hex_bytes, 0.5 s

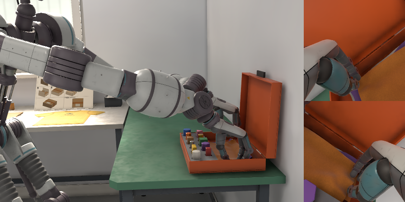R 277 431 1122, 9 100 1, 99 -9 8, 20, tips 22 38 153, 30 78 154, 6 78 154. L 317 398 1350, 15 99 -3, -97 16 16, 0, tips 20 -51 153, 30 -65 155, 6 -64 154. Camera 461, -1 18 98, 100 4 0

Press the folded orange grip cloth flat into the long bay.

8078468077E67F48009D27FD73E7FE8058AD7FE8008A3801800800800800800800FFF800800800800800800800800800
